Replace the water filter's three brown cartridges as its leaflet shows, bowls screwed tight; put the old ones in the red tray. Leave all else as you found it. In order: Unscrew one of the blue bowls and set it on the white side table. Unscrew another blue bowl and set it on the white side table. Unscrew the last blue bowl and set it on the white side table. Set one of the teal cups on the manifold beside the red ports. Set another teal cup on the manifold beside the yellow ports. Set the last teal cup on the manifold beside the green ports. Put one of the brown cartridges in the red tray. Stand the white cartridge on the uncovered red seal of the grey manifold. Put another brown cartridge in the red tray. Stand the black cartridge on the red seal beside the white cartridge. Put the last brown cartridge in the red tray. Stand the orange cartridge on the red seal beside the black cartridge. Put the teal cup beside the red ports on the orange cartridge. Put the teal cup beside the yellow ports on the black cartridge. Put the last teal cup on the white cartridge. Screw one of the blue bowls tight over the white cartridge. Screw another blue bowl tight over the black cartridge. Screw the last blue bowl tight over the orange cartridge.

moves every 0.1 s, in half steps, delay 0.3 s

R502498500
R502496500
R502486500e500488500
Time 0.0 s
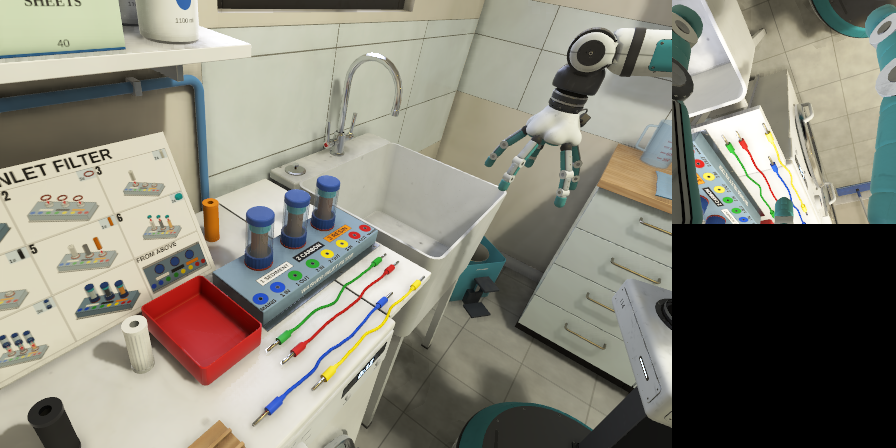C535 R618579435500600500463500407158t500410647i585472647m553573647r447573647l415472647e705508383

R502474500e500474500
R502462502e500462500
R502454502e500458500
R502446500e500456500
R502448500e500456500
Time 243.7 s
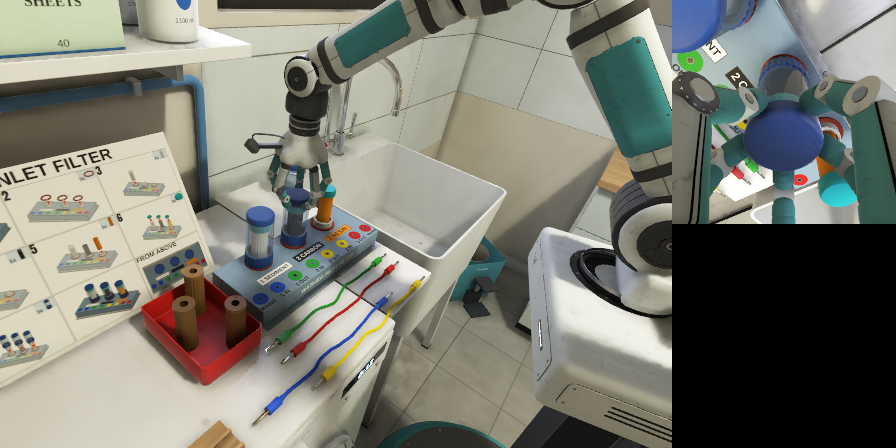C535 R498605431500600500566500575048t500468645i530490645m518526645r481526645l469490645e573488389

R502498498500606498500m500500499l500500499
R502498500502576500500t500500499m499500499r500500499l500500499
R502498500502534500500t500498499i501500499m500501499r499501499l498499499
Rt500493500i507498500m503505500r496505500l494497500
Rt500492501i509498500m505507501r495507501l492496501
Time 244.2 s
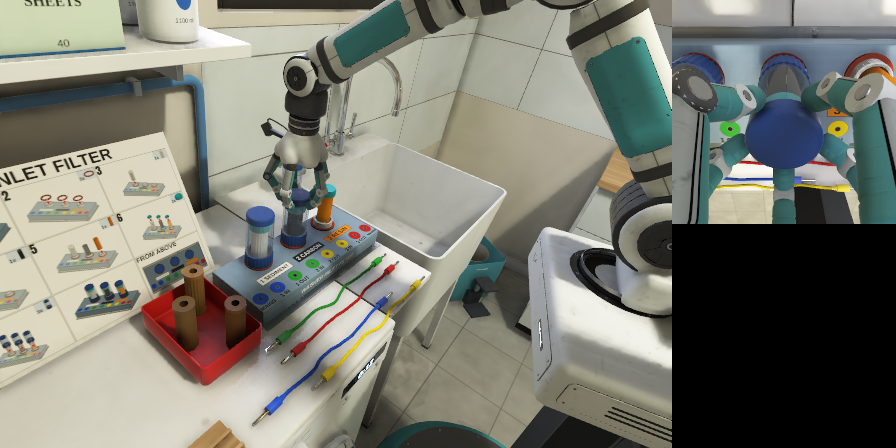C535 R498605431501600500599499486053t500466645i533489646m520528645r480528646l467490646e573488389

Ri507498501r496505501l494498501
R504498501500498500500m502503501l497499501
R504498501500468500500t500499501m501501501
R502498500500428500500
R502498500500402500500
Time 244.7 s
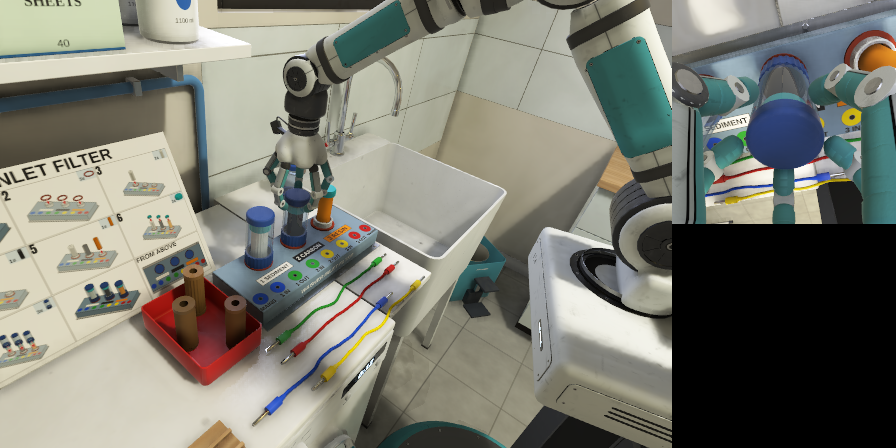C535 R498605431500600500596500471067t500458646i540487646m524534646r475534646l460487646e573488389

R502498500498396500500
R502498500498396500500
R502498500500396502500
R502498498500394502500
R504498499500394500500
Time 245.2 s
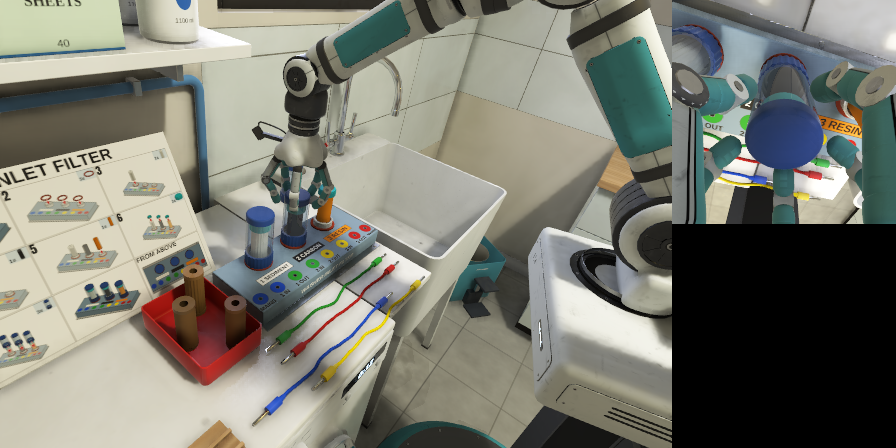C535 R498605431501600500594499534070t500457647i541487646m525535647r475534646l459487646e573488389

R504498501500394500500
R502498500500396500500
R502498500500396500500
R502498500500394500500
R502498500500394500500
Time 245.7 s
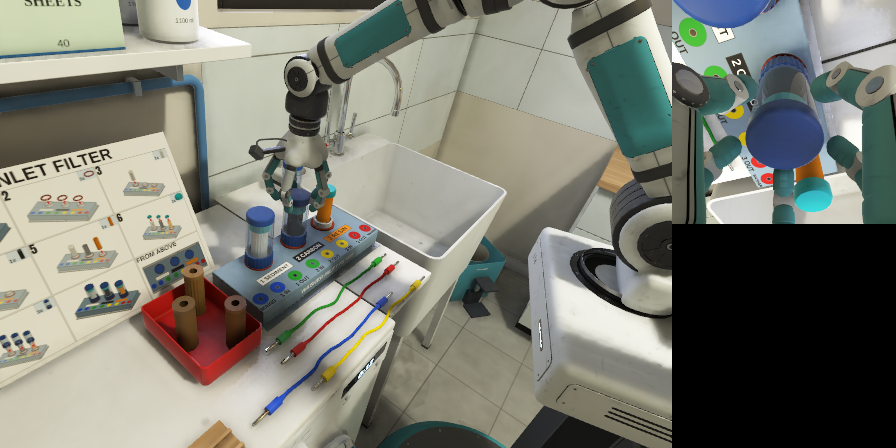C535 R498605431500600501524500597070t500457647i541487646m525535647r475534646l459487646e573488388

R502498500500396500500
R502498500498396500500
R504498501498396500500
R504498501500394500500
R502498500500394500500
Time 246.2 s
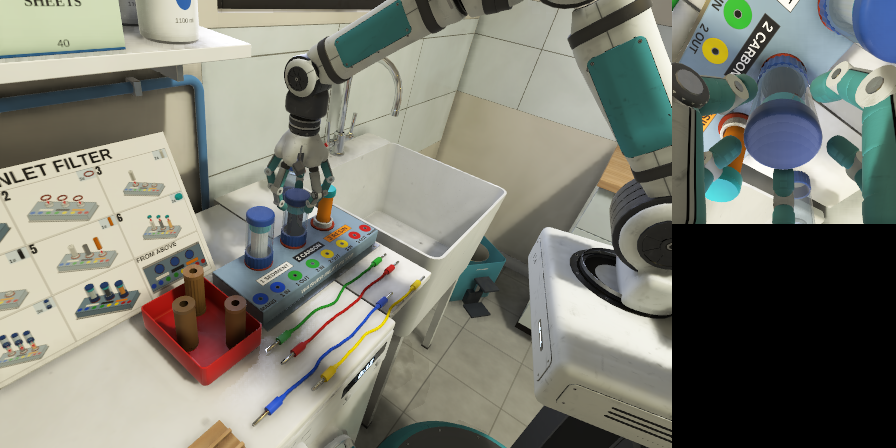C535 R498605431500600500434499575070t500457647i541487646m525535647r475534646l459487646e573488388

R502498500500396500500
R502498500500396500500
R502498500500394502500
R502498500500394502500
R502498500500396500500
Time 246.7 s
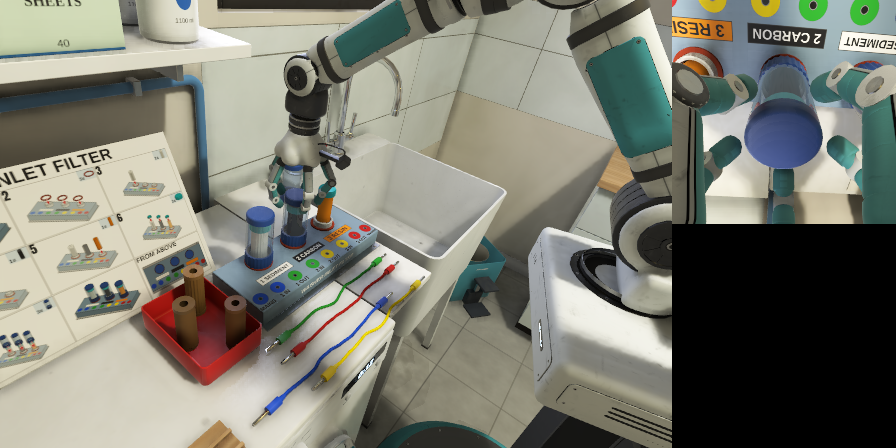C535 R498605431500600500401500487070t500457647i541487646m525535647r475534646l459487646e573488389

R502498500500396500500
R502500500500394500500
R504500501500394500500
R502498498500396500500
R502498498500396502500t500501500m500499500
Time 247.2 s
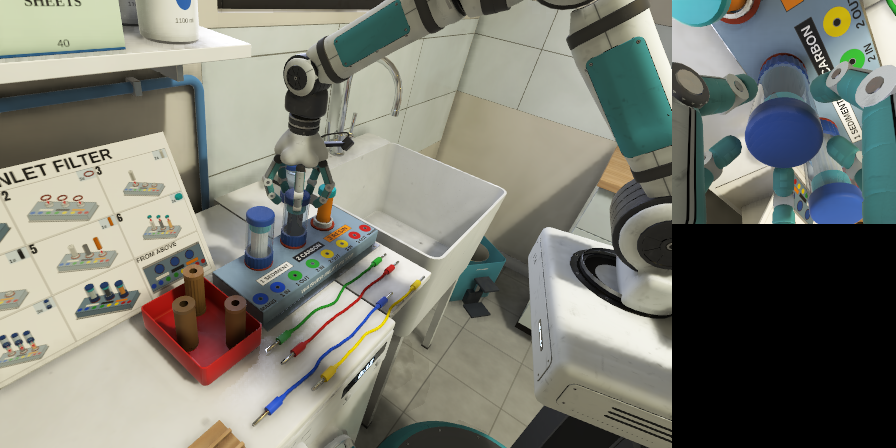C535 R498605431500600500455500411070t500457647i541487646m525535647r475534646l459487646e573488389

R502498500500396502500t500504500i497501500m497496500r502498500l504501500
R502498500500396500500t500507500i493502500m495494500r504495500l507502500
R502498500500426500500t500510500i490503500m494492500r506492500l510503500
R502498500500468500500t500502500i495502500m499498499r503496500l505502500
Rt500510497i487505496m491488495r508489496l514505495
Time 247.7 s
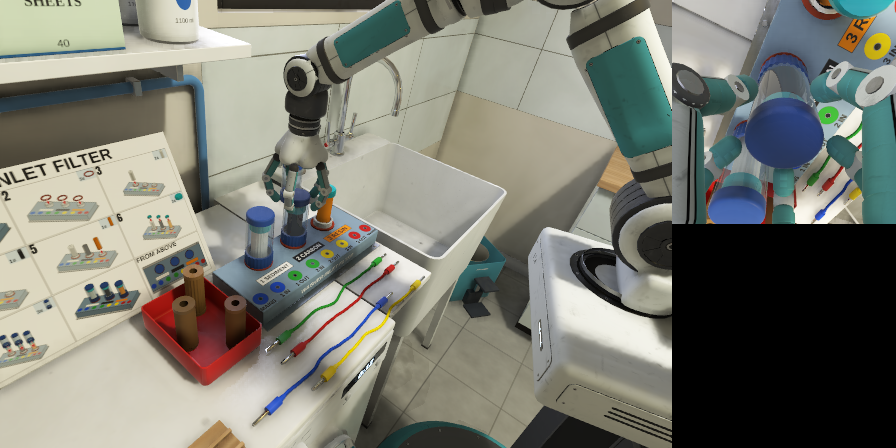C535 R498605431500600500540500408069t500458647i541487646m525535647r475534646l459487646e573488389

Rt500521490i473509486m482475485r517477486l528509485
Rt500531482i460513473m475465473r524467474l540513473
R502496500500530500500t500530483m475466473
R502496500500574500500
R502494500500600500500t500528484i463512475r522467475
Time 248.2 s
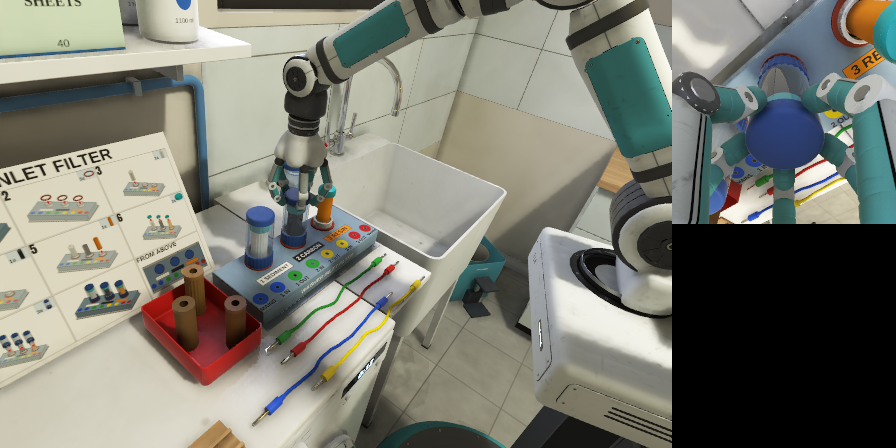C535 R498605431501600500574499433049t500467646i531490646m519527646r481527645l469490646e573488389

R502494498502604500500l538513474
R502494498502604500500
R502494498500606500500
R502494500500606500500
R502494500500606500500
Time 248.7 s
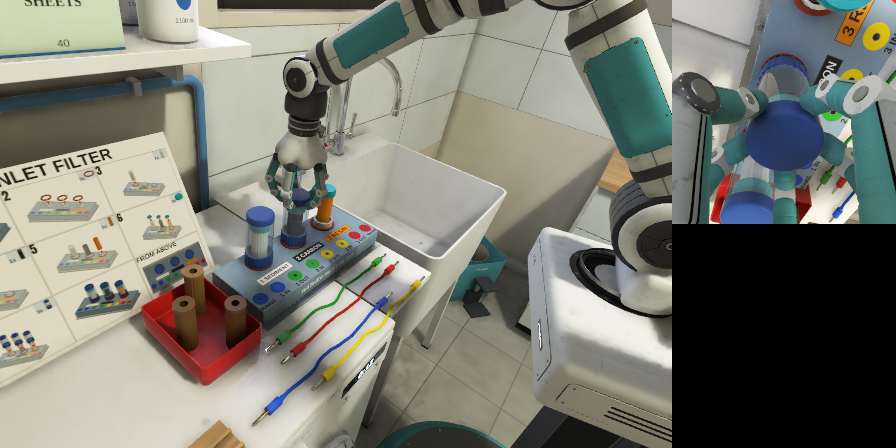C535 R498606431501600500520500402048t500468645i530490645m519526645r482526645l470490645e573489389

R502494498500606500500
R502494498500606500500
R502494498500606500500
R502494498500606500500
R502494498500606500500
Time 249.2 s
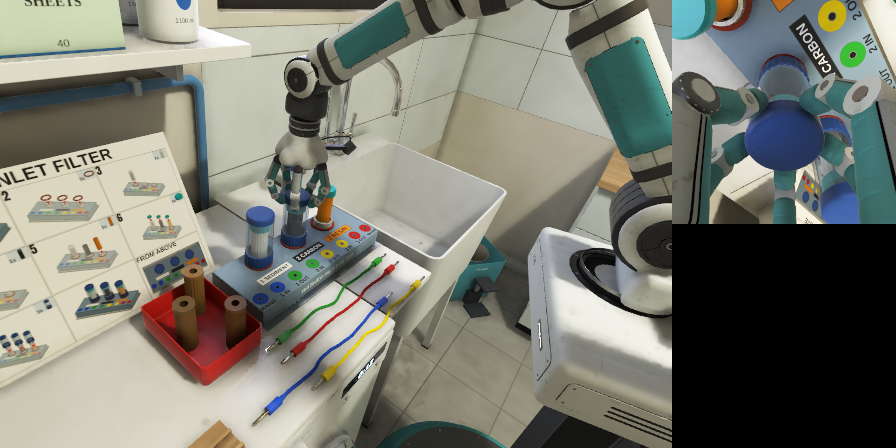C535 R498606431500600500430500429048t500468645i530490645m519526645r482526645l470490645e573488389

R502494500500606500500
R502494500500604500500
R502494500500604500500i463513475r521467475l538514474
R500494500500606500500
R500494500500606500500
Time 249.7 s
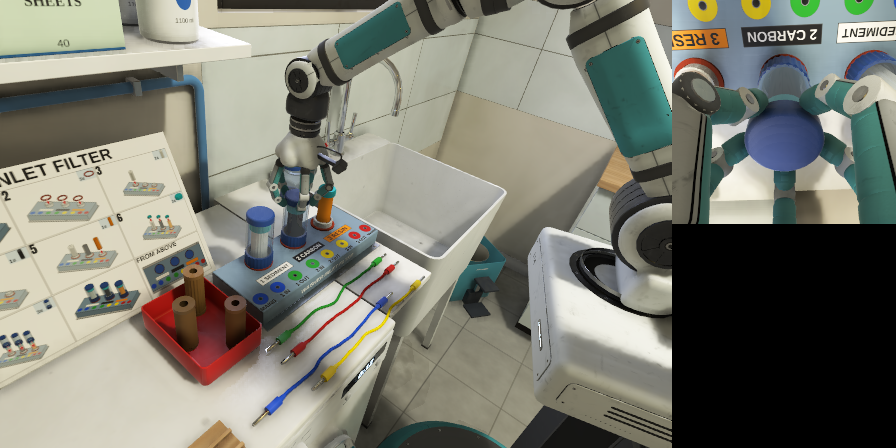C535 R498606431500600500400500509048t500468645i530490645m519526645r482526645l470490645e573488389

R502494500500606500500
R502494500500606500500
R502494500500606500500
R502494500500588500500
R502494500500564502500
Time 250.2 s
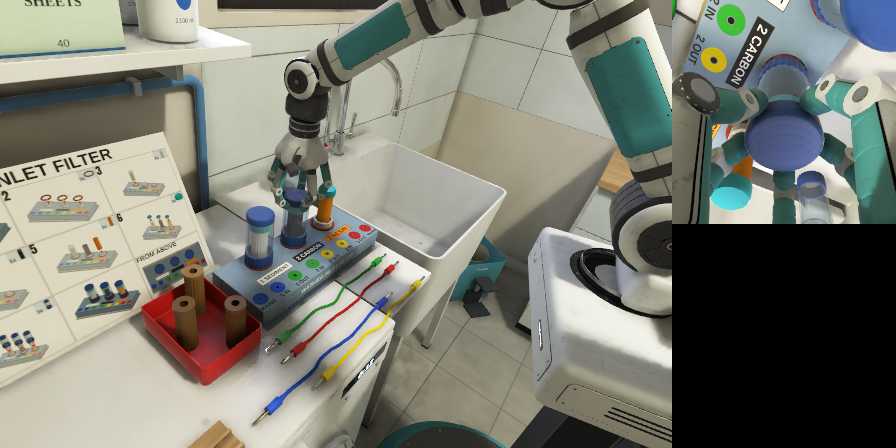C535 R498606431500600500460500592048t500468645i530490645m519526645r481526645l470490645e573488389

R502494500500550502500
R502494500500546500500
R502494500500546500500
R502494500500546500500
R502494500500546500500
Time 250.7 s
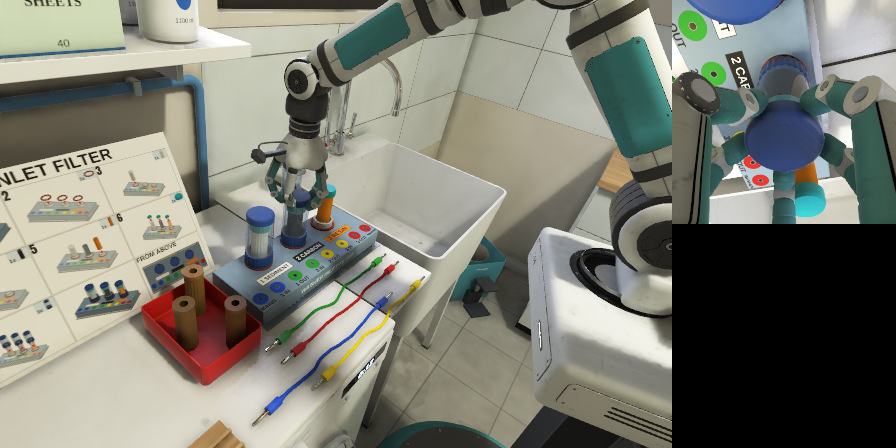C535 R498606431500600500531500595048t500468645i530490645m519526645r481526645l470490645e573488389

R502494500500546500500
R502494500500546502500i463514475m474468472r520466475l538514474
R502494500500546502500
R502494500500546500500i464517475m471470472r516463475l539509474
R502494502500548500500t500528485i465520475m468471473l539506475
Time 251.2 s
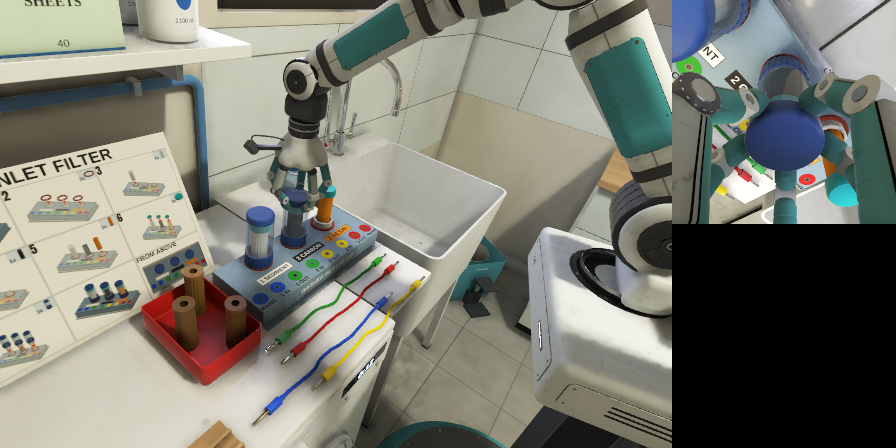C535 R498606431501600501567499574048t500468645i530489645m520525645r483527645l469491645e573489389

R502492502500540500500i466522475m467472472l540503475
R502498500500498500500i467524476m465474473r514461475l540500475
Ri468525475m463475472r512460474l541497474
hold
Ri468525475
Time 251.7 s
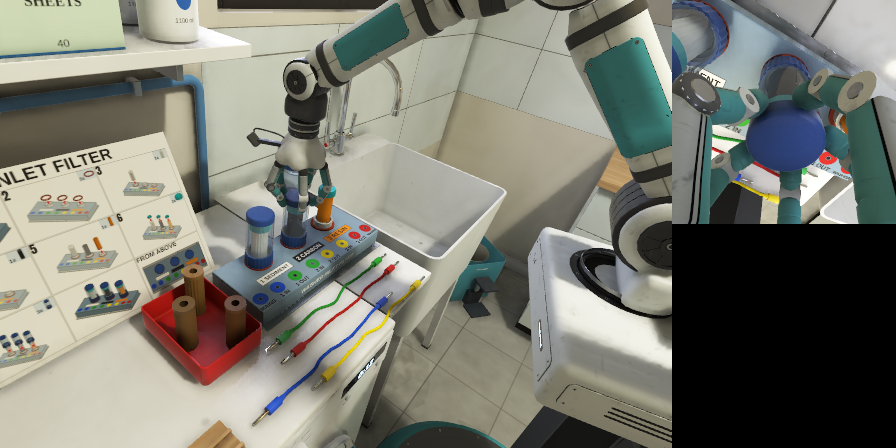C535 R498607431501600500589499545048t500469645i528484645m526521645r487529644l470497645e572489389

hold
Rt500525487i468522477m468473474r516464476l539503476
Rt500512495i484509493m486486492r508483492l519502492
Rt500499500i499500500m500500501r500499500l501500500
R502498500498506502500i501500500r499500500l500499500
Rm499501500l500499500
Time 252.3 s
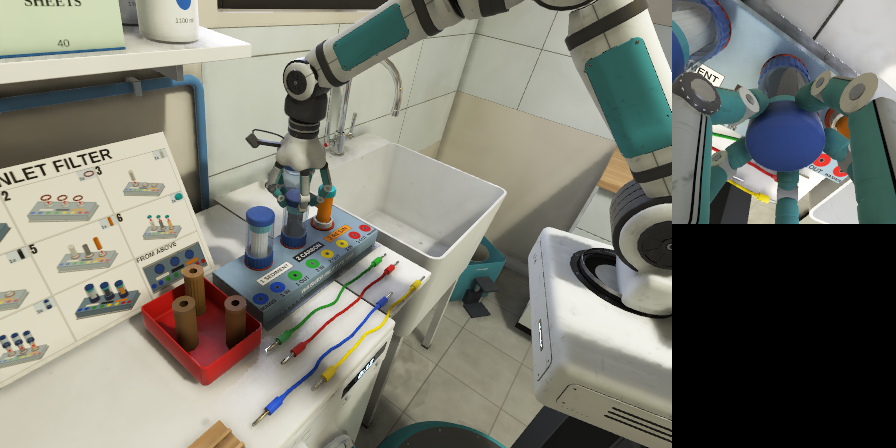C535 R498607431501600501585499553048t500469645i529486645m523523645r484528645l470494645e572489389

Rt500500499i501502500r499499500
Rt500499500i501501500m500502500r498500500l500498500
Rt500494500i506500500m502506500r495503500l495496500
Rt500490501i510501500m502510500r492505500l492493500
Rt500492501i509501501m501509500r493504501l492493500
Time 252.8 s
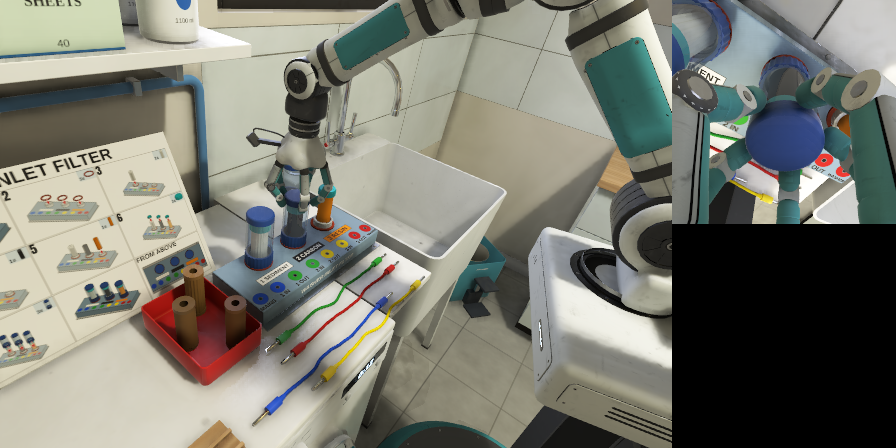C535 R498606431500600500586500551053t500466645i531485646m525524646r483531645l467495646e573489389

Rt500496501i505501501m499505501l496496501
hold
Ri501501500m499501500
hold
hold
R502472502t500499500i501500500r499501500l499499500
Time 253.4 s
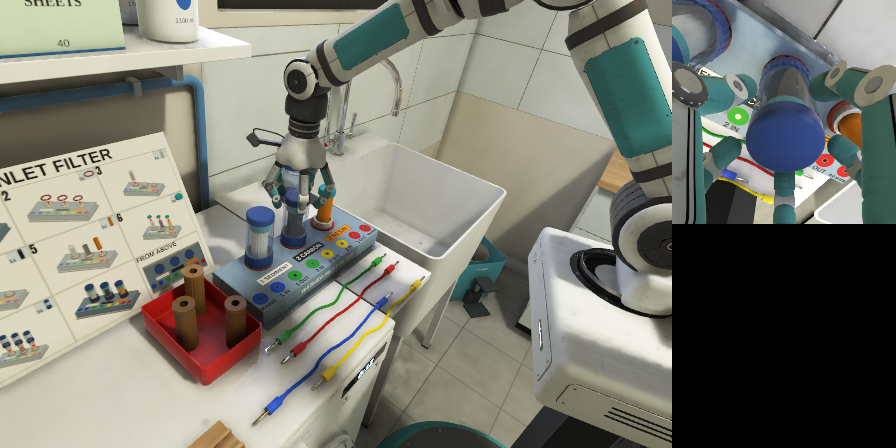C535 R498607431500600500586500550070t500457646i541486646m526535647r475535646l459487647e573489389

R502448509500498500500
R500438533500484500500m500501500
R496448562500468500500
R490472590500462500500
R489494606500462500500
R490510612500460500500
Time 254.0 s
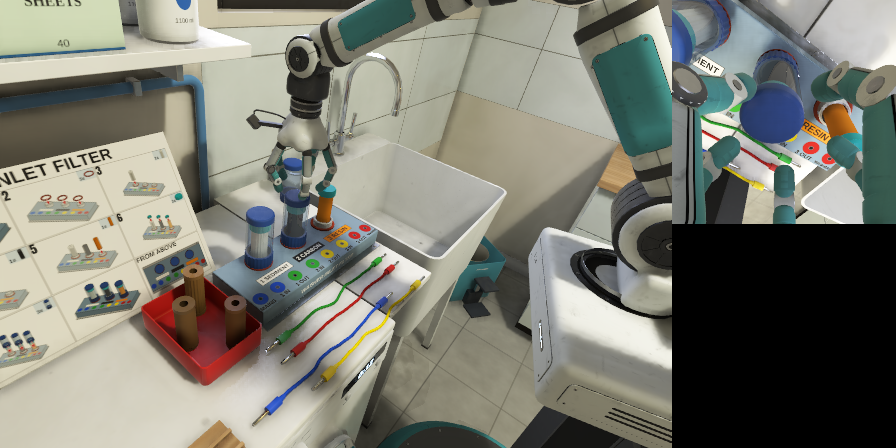C535 R498598434500600500584500554071t500456646i542487646m525535646r474536646l458486647e575487389

R492518611500462500500
R491528606502478500500
R490534604502492502500
R490536600
R491534596
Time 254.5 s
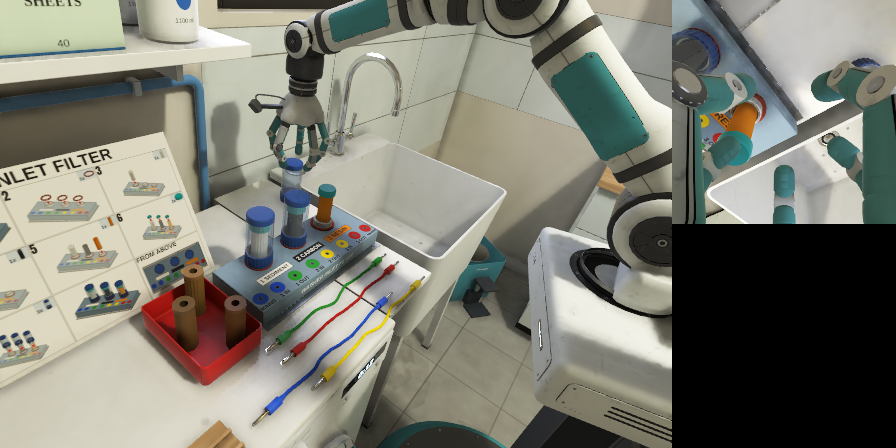C535 R494597464501600499558500582072t500456646i542487646m525536646r474536646l458486647e570499402

R492530580
R495524566
R498514542
hold
R500496500502500500500
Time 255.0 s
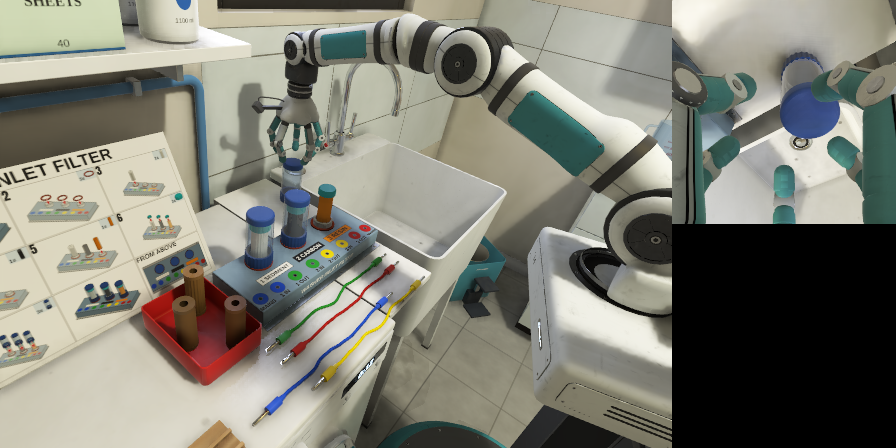C535 R491607489500600499557501582072t500456646i542487646m525536646r474536646l458486647e564525418

hold
hold
hold
hold
hold
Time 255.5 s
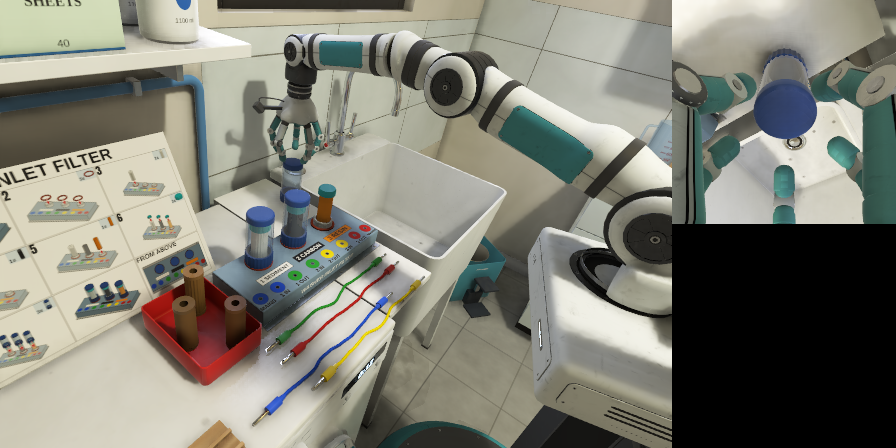C535 R491608493500600500557500582072t500456646i542487646m525536646r474536646l458486647e563534421

R501496496
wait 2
R503498496
hold
R502502498t500502500i498500500m499498500r501499500l502501500
R502518498t500505500i496501500m498496500r502496500l505502500
R504534499t500506500i494502500m496495500r504495500l507502500
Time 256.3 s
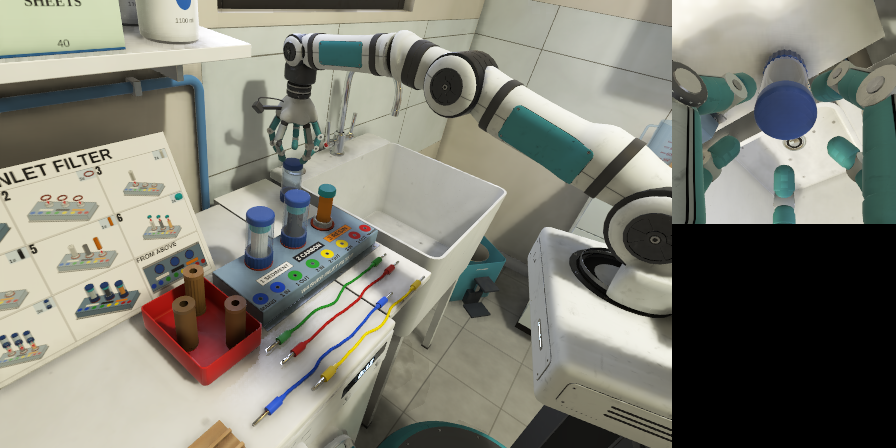C535 R491608493500600500557500582072t500456646i542487646m525536646r474536646l458486647e563534421

R504538499t500508500i492503500m495493500r505493500l509503500
R504532501t500509500i490503500m494492500r506492500
R502518498t500505500i496501500m497496500r503496500l505502500
Rt500505500m501501500r503496500l505502500
R503502496t500504499i494502498m496495498r504495498l507502498
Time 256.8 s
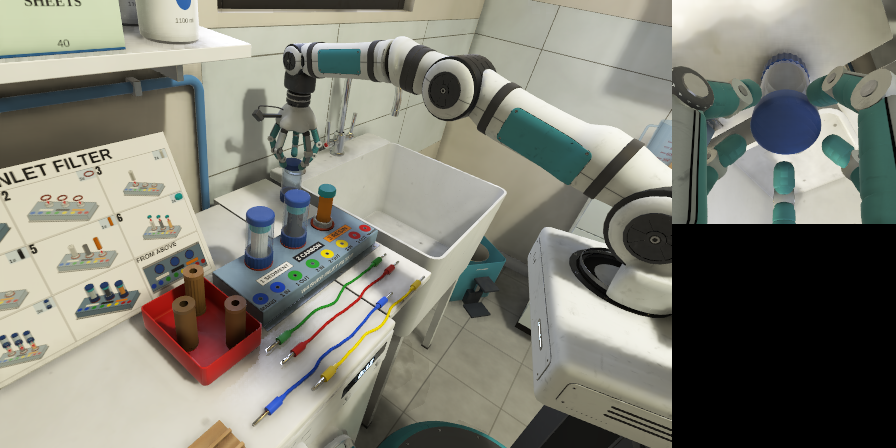C535 R491614493500600500557500582060t500462646i536488646m522531646r478531646l464488647e562536421

Rt500510496i485505494m490487494r509488494l515505493
Rt500515493i477508489m485479489r513481489l522506489
Rt500515493r513481490
R503496496
R505482493
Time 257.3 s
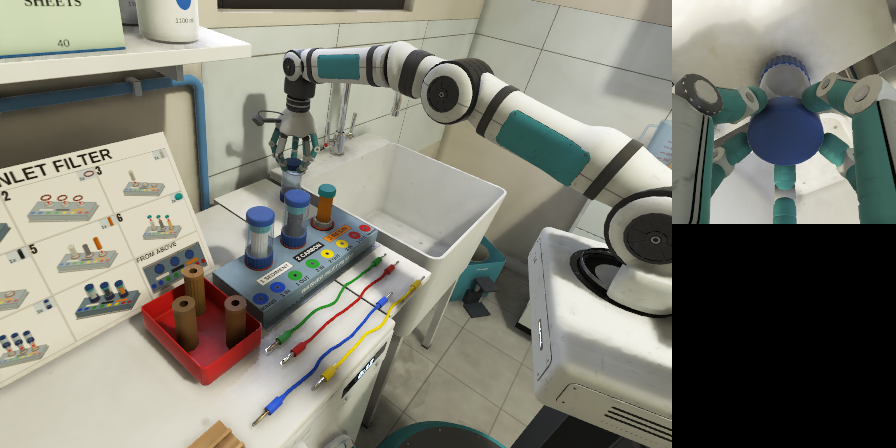C535 R491616493500600500557500582051t500467647i532490646m520528646r481528646l469490647e562538422

R509460485500496500500
R518436471500482500500
R525422454500468500500
R531416445500462500500
R534416441500462500500
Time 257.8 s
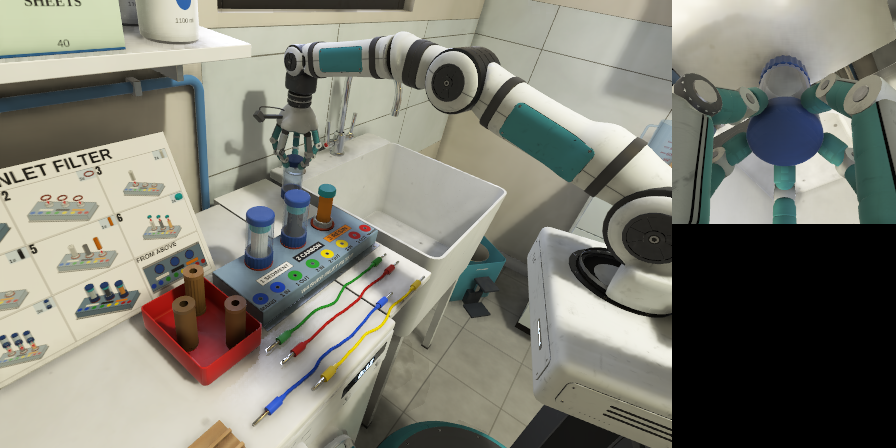C535 R492612491500600500554500584049t500468646i531490646m520527646r481527646l469490646e563533421

R536418440500462500500
R534420440500460500500
R537424436498460498500
R540434430498460498500
R544456421498462500500
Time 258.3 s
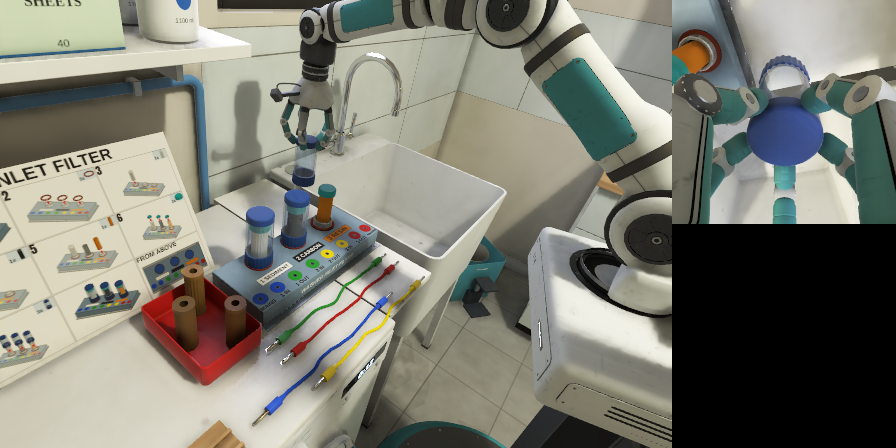C535 R500590477499600500522500597049t500468646i531490646m520527646r481527646l469490646e571504410

R547476418500462500500
R543490427500460500500
R531496445498454500500
R518498473498432498500
R505498493498408498500
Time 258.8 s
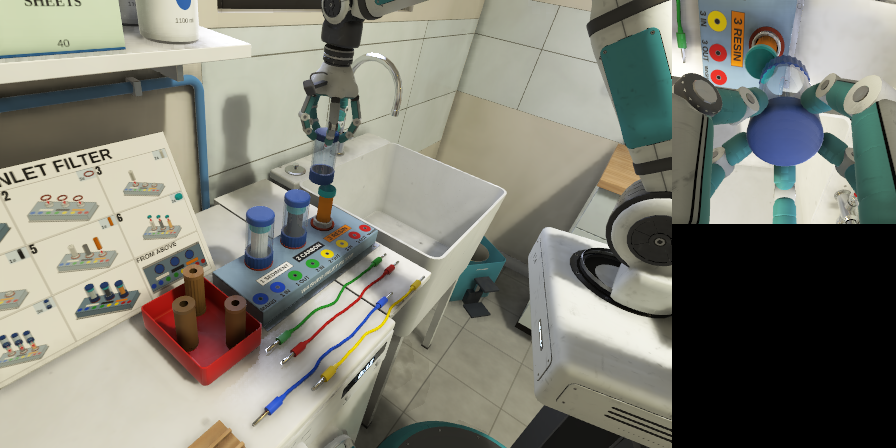C535 R511579457500600501485499599049t500468646i531490646m520527646r481527646l469490646e584484395

R502500500498396500500
R502498500500392500500
R504498501500392500500
R502498498500396500500
R502498500500430500500
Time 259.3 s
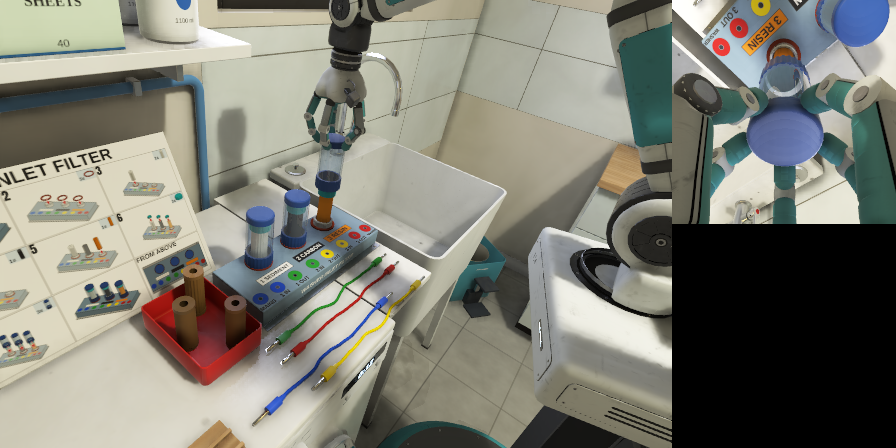C535 R514579452500600500428500569049t500468646i531490646m520527646r481527646l469490646e587480390

R502498500500470500500
hold
R502498498
Ri479509490r512482490
R502508500
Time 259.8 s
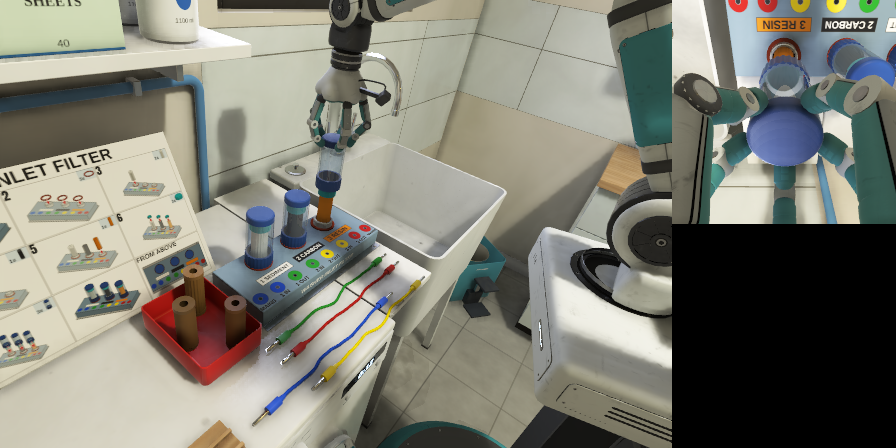C535 R514579452500600500400500504049t500468646i531490646m520527646r481527646l469490646e587480390

R504522503
R504544503
R504560501
R502572500
R502578500
R502566500
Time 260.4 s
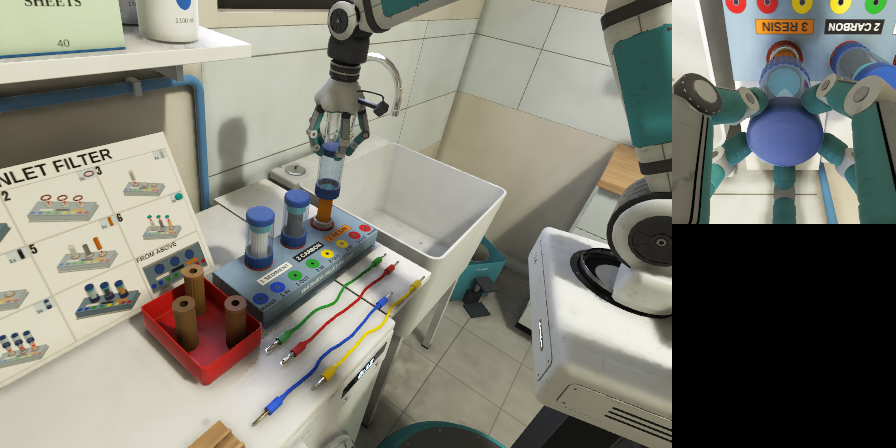C535 R514586452501600500400501504049t500468646i531490646m520527646r481527646l470490646e586481392

R502544498500502502500
R502520498500536502500
R502504498500578500500
R502502500500602500500
R502502500500608500500
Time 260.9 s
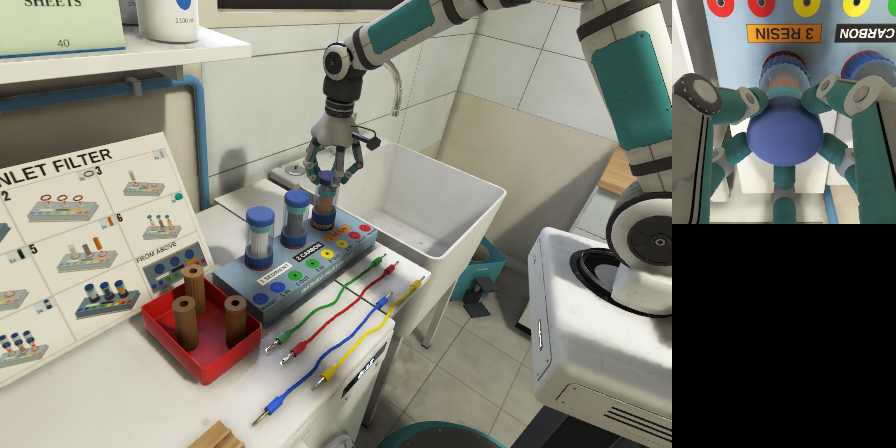C535 R514602452500600500400500508049t500468646i531490646m520527646r481527646l470490646e581486396

R502502500500608500500
R502502500500608500500
R502502500500608500500
R502502500502608500500
R502502500502610500500
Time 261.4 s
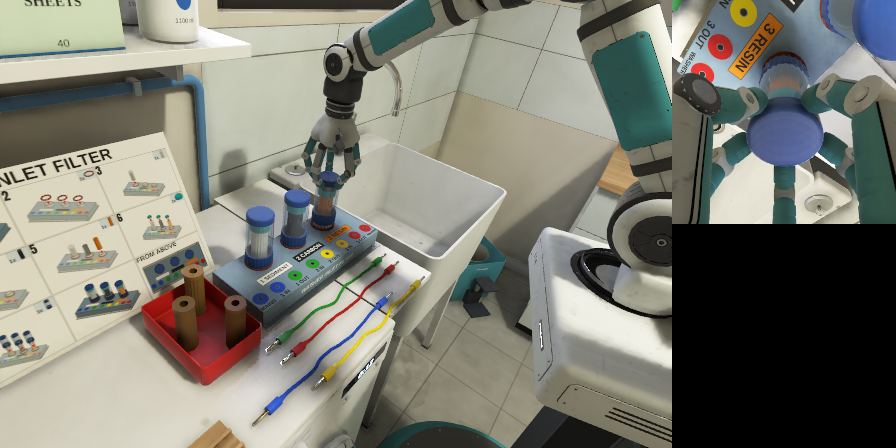C535 R514602452500600500446500584049t500468646i531490646m520527646r481527646l470490646e581486396

R502502500500610500500
R502502500500608500500
R502502500500608500500
R502502500500608500500
R502502500500608500500t500513495i482507492m488484492r510485493l518506492
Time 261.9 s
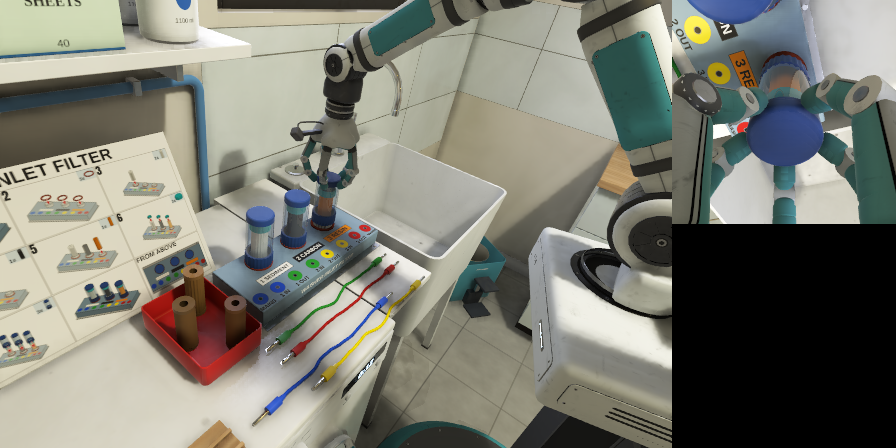C535 R514603452500600500542500591049t500468646i531490646m520527646r481527646l469490646e581486396

R502502500500608498500t500505498i492503497m495493497r504494497l508503497
R502502500500610498500t500499500i500500501m500500501r500500501l500500501
R504502501500610500500i501500500m500501500r500501500l500499500
R504502499500606500500t500499500m501500500l500499500
R502502498500572500500i501500499m500500499r500500499l500500499
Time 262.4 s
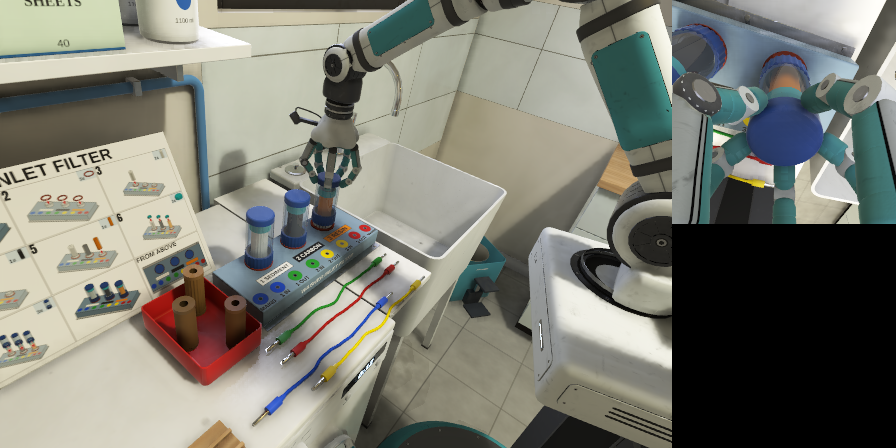C535 R514603452500600500597500525050t500468646i531490646m520527646r481527646l469490646e581487396

R502502500500530500500t500498500i502500500m501502500r499501500l498500500
Rt500494500i506499500m503505500r496505500l493498500
Rt500490500i508498500m505507500r494507500l490496500
Rt500493500i506498500m504505500r496505500l493497500
Rt500497500l497499500
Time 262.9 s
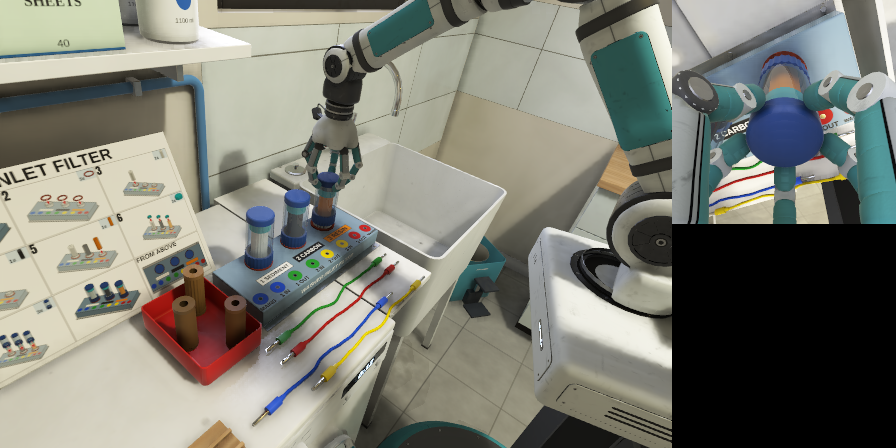C535 R514603452500600500589500454055t500465646i534489646m521529646r480529646l467489647e581487396

Rm500501500
hold
R502498500
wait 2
R504498501500458500500
R502498500500412500500
R502498498500394500500
R502498498500394500500
